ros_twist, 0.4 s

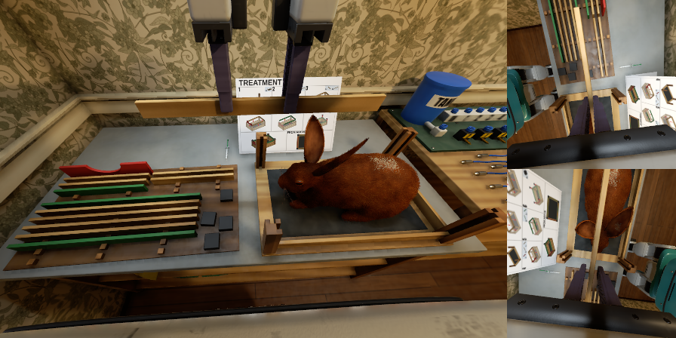R 480 -96 1158, 0 0 -100, -100 0 0, 26. L 479 34 1160, 0 0 -100, 100 0 0, 9. Base. Head -3 50. Camera 147 -4 1340, 64 -3 -77, -5 -100 0

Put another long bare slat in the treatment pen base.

right_twist: {linear: {x: -0.001, y: 0.005, z: -0.012}, angular: {x: 0.00, y: 0.00, z: 0.00}}
right_gripper: {position: 0.000}
left_twist: {linear: {x: 0.000, y: 0.000, z: 0.000}, angular: {x: 0.00, y: 0.00, z: 0.00}}
left_gripper: {position: 0.000}
cmd_vel: {linear: {x: 0.000, y: 0.000}, angular: {z: 0.000}}
head: {pan: 0.00, tilt: 0.00}
